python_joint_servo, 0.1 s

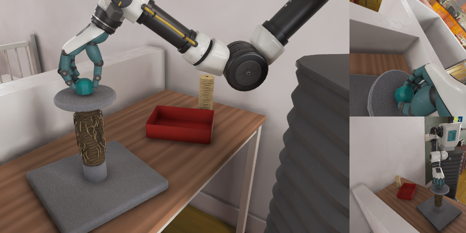R joints 33 5 92 7 -89 -3, 585 -257 302, -1 0 -100, 100 5 -1, 31, tips 16 24 124, 21 70 125, 4 69 125, -12 65 121, -27 68 109. Torso joints 437. Base. Camera 455 420 536, -12 -89 -44, -99 12 1
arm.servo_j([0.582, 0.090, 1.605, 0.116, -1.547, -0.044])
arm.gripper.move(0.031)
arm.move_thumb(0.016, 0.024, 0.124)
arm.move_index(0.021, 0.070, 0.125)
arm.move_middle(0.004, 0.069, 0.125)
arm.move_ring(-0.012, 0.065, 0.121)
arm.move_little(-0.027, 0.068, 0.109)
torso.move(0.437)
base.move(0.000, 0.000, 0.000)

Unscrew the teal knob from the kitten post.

arm.servo_j([0.645, 0.217, 1.535, 0.531, -1.607, -0.445])
arm.gripper.move(0.016)
arm.move_thumb(0.016, 0.049, 0.117)
arm.move_index(0.020, 0.057, 0.122)
arm.move_middle(0.004, 0.064, 0.123)
arm.move_ring(-0.012, 0.066, 0.121)
